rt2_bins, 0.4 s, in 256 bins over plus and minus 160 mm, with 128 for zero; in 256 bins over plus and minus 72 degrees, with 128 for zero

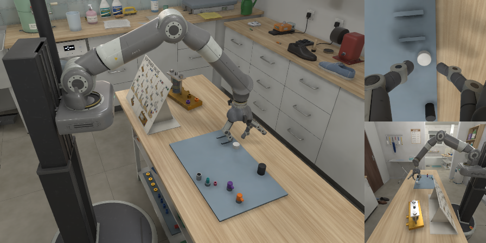R 715 12 74, 4 1 -100, 99 12 4, 43, tips 0 -34 176, 30 124 157, 0 32 178, -30 124 157. Base. Camera 268 -1061 936, 14 81 -57, 99 -17 0

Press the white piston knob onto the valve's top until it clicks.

0 128 128 104 128 128 128 182 128 128 128 128 128 128 128 128 128 128 128 128 128 128 128
